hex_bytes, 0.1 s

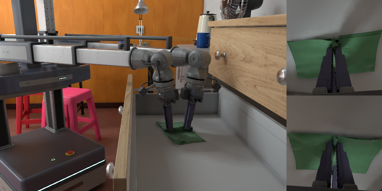R 92 336 823, 14 99 3, -24 0 97, 7. L 156 336 840, -14 99 -3, 24 0 -97, 4. Camera 922, 0 26 97, 100 0 0

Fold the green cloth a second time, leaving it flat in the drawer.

7FF7EC8007EC800774EBA7FF7EC8007E3809775EFC
